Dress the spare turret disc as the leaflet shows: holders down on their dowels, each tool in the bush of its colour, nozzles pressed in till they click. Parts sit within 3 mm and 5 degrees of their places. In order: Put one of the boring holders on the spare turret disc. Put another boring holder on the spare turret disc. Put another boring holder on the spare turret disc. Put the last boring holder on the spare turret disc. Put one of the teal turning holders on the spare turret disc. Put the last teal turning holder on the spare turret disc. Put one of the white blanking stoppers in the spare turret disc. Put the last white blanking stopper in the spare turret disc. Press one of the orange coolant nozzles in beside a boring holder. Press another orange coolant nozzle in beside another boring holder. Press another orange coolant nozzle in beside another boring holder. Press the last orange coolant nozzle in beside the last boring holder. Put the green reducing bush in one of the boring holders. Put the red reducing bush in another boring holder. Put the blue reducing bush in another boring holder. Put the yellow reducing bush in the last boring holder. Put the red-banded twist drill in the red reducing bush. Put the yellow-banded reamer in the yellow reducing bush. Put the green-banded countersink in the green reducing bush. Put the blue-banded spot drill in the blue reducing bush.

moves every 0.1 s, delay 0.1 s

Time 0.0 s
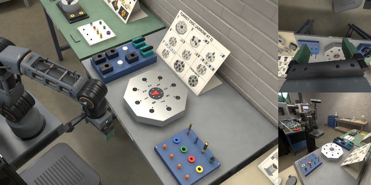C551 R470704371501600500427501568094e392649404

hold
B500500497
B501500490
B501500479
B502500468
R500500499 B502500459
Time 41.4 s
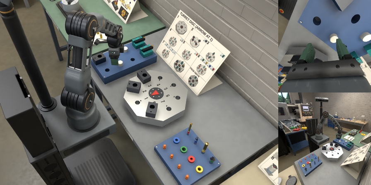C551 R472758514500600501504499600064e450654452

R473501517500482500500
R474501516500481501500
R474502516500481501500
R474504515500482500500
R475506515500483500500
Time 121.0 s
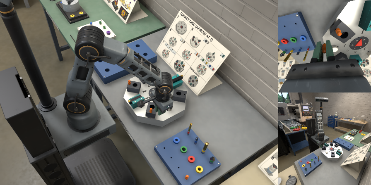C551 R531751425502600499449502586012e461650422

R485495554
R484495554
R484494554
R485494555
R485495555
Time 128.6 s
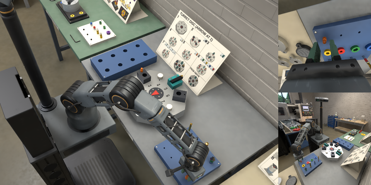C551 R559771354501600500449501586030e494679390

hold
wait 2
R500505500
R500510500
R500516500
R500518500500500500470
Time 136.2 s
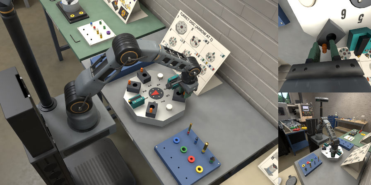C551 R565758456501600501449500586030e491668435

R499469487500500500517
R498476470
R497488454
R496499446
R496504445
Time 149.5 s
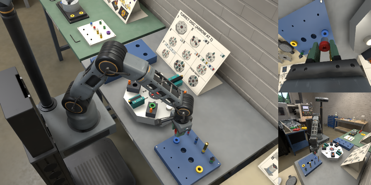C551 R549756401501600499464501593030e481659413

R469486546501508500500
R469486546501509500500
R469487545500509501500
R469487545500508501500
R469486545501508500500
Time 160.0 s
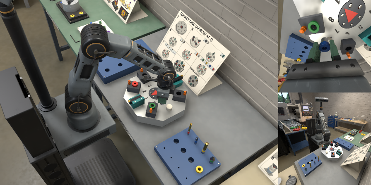C551 R534750442501600499526500597030e465652427

R480490548501519501500
R480490548501518501500
R480490549501518500500
R480492549500518500500
R481498548500518500500
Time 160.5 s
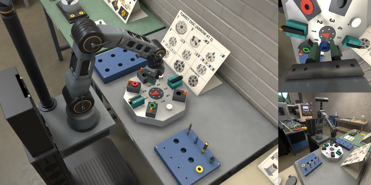C551 R523744468501600500556499583030e459650432

R482506545501517500500
R486514534501513500500
R491520522501508500500
R496519512501504500500
R499514505500502500500
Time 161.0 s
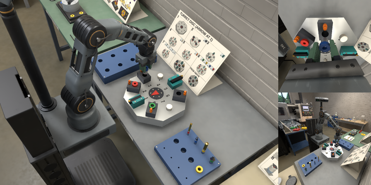C551 R514748488501600500576499565030e460652440

R500507501
hold
hold
hold
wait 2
R499501499
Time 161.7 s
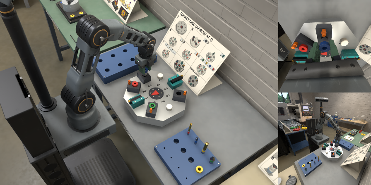C551 R514752489501600500577499564030e462653442

R499503499501500501500
R500504500
R501505500
R500506500
R500506500
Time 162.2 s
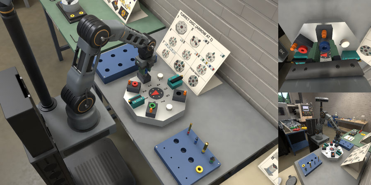C551 R514754489500600501577499564030e463654443

R500505500
R500505500
R500505500
R500505500
R500505500
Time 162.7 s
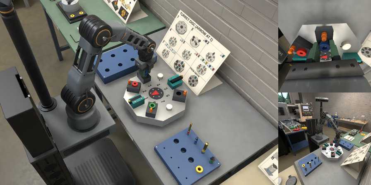C551 R514757489500600501577499564030e464655444

R500505500
R500505500
R500506500
hold
hold
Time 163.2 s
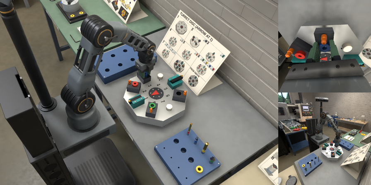C551 R514760489500600501577499564030e466655445

R500501500500500500515
R500500500500500500512
hold
hold
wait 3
R500492499
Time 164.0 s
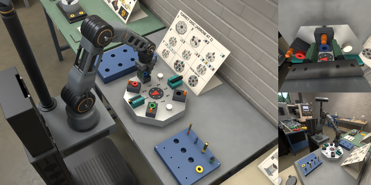C551 R514760489500600501577499564042e466655445

R501484498500499500505
R505477489500497500500
R510475478500494500500
R517482465500491500500
R521493456499488500500
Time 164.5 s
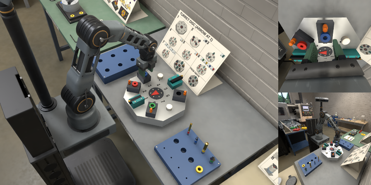C551 R516751484500600501574499567047e462653440

R523502452499487500500
R523506451500487500500
R524508451500487500500
R524509451499487500500
R524508451499487499500
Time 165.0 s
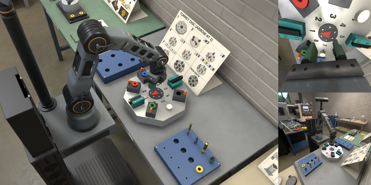C551 R528751459500600501556499583047e464652432

R523508451499487499500
R523508451499487500500
R524509451499486500500
R524508451500486499500
R524508451500487499500
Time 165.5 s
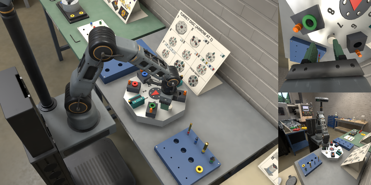C551 R542756430500600500532500595047e475656423

R524508451499487500500
R524509451499487500500
R524508451500487500500
R524508451500487500500
R524509451499487499500
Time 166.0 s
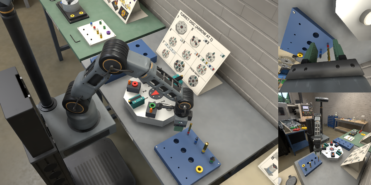C551 R553760406500600501511499599047e484661415

R524509451499487499500
R524508451499487500500
R524509452500487500500
R523511453500487499500
R521514456499488499500
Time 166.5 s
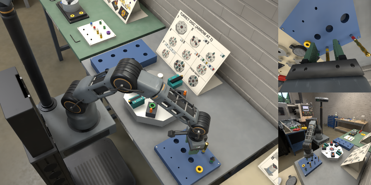C551 R566764380500600500486500599047e495673403

R517518465499491500500
R513521476500493500500
R508519487
R503514494
R501507499
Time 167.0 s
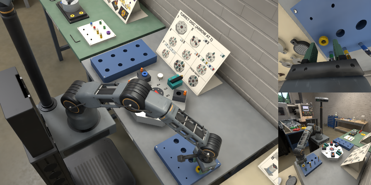C551 R573773363500600500471500596047e502687394

R500503500
hold
hold
hold
R500505501
R500510501499499500460
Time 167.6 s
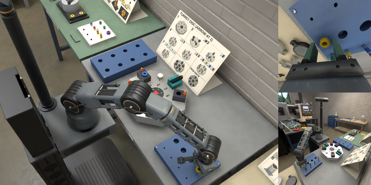C551 R574775363501600500472500596047e503688393

R500512500500499500460
R500509500500500500460
R500505500
hold
R500500500500500500460
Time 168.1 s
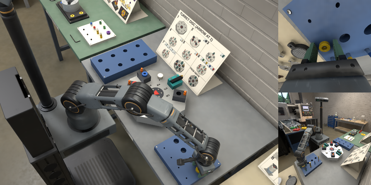C551 R574779363501600499471501596045e504691393

R500500499500500500464
hold
R500500500
hold
hold
R500492500
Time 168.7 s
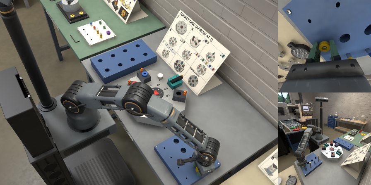C551 R574779363501600499471501596030e504691393

R500484500
R500477500
R500473500
R500464500
R500456502
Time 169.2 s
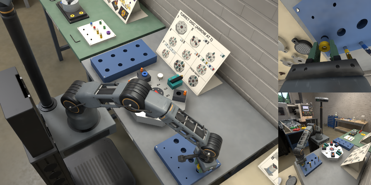C551 R574767363501600499471501596030e501685394

R498452512500501500500
R496454523500503500500
R493465537500504500500
R492477547500505500500
R491487553500506500500
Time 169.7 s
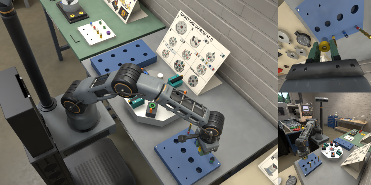C551 R571747375501600499475501597030e495674401

R490493555501507501500
R490497556501507501500
R491498556500506500500
R491498556500506500500
R490498555501507500500
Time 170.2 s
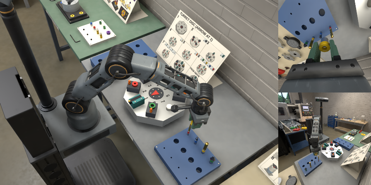C551 R567744405501600499487501599030e488664414

R490499555501507500500
R490499556500506500500
R490499556500506501500
R491499555501506501500
R491502553501507500500
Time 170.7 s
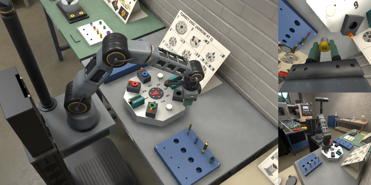C551 R561744435500600499499501600030e483661425

R491506551500506500500
R492513541500505500500
R495518529
R498517516501502500500
R500513507
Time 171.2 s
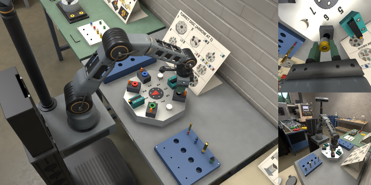C551 R557750457500600500508500600030e484662434

R500507501
hold
hold
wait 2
R499500500
R499501500
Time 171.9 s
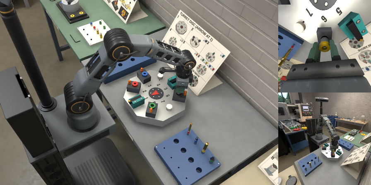C551 R557752457501600500509500600030e485663435

R500503500
R500505500
R500505500
R500505500
R500506500
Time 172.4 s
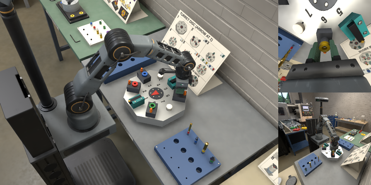C551 R557754457501600500509500600030e486664435

R499506500
R500505500
R500505500
R500506500
R499505500
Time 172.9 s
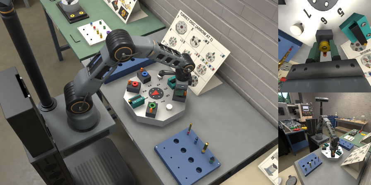C551 R557758457501600500509500600030e487665436

R499505500
R500505500
R500506500
R500504500
hold
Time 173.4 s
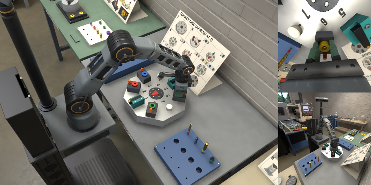C551 R557760457501600500509500600030e488666436

hold
R499501500500500500515
R500500500500500500512
hold
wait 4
R500492500
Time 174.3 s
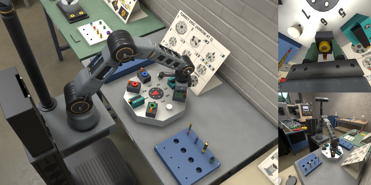C551 R557760457501600500509500600042e488666436

R500483498500499500484
R502476487500495500500
R505475473500490500500
R508482460500486500500
R509491453500483500500
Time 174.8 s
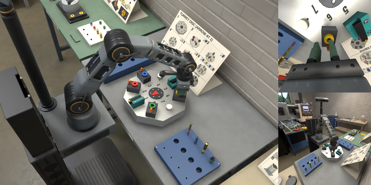C551 R558752452501600500501500600026e485662433

R510497449500481500500
R510499449499481500500
R509501449499481500500
R509502451500482500500
R508503456500484500500
